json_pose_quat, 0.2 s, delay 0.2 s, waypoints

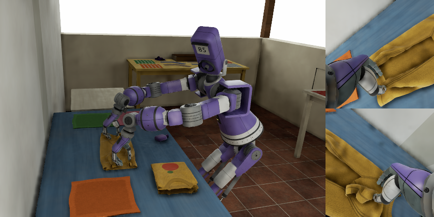R 649 -100 838, -25 0 -97, 97 0 -25, 30, tips 15 24 124, 21 69 125, 4 69 125, -13 70 122. L 625 183 831, -34 0 -94, -94 0 34, 30, tips 15 -24 124, 21 -70 125, 4 -69 125, -12 -70 122. Base. Camera 824 1482 1560, -27 -91 -32, -96 27 5
{"right": {"position": [0.649, -0.100, 0.838], "rotation": [0.090, -0.701, -0.701, 0.091], "gripper": 0.030, "thumb": [0.015, 0.024, 0.124], "index": [0.021, 0.069, 0.125], "middle": [0.004, 0.069, 0.125], "ring": [-0.013, 0.070, 0.122]}, "left": {"position": [0.625, 0.183, 0.831], "rotation": [0.123, 0.696, -0.697, -0.123], "gripper": 0.030, "thumb": [0.015, -0.024, 0.124], "index": [0.021, -0.070, 0.125], "middle": [0.004, -0.069, 0.125], "ring": [-0.012, -0.070, 0.122]}, "base": [0.000, 0.000, 0.000]}

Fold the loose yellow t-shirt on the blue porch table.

{"right": {"position": [0.679, -0.099, 0.835], "rotation": [0.013, -0.707, -0.707, 0.010], "thumb": [0.014, 0.025, 0.125], "index": [0.021, 0.068, 0.125], "middle": [0.004, 0.068, 0.125], "ring": [-0.013, 0.069, 0.122]}, "left": {"position": [0.653, 0.184, 0.832], "rotation": [0.037, 0.706, -0.707, -0.038], "ring": [-0.012, -0.069, 0.121]}, "base": [0.001, 0.000, 0.000]}
